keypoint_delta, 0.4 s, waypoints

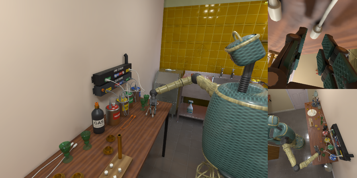R 203 761 1317, -9 67 -74, 99 0 -12, 30. Base. Camera 804, 0 35 94, 100 -1 0

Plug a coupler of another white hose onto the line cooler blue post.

R500512497500500500500500500 B500500500
